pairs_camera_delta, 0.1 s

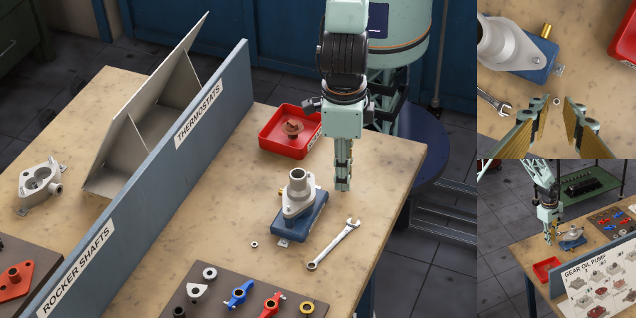R 232 37 1761, 8 72 69, 20 -69 70, 26. Camera 1296, -9 -72 -68

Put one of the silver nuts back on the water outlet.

position x=+2 y=+13 z=+12 rotation rx=-0.2 ry=+0.1 rz=+0.0
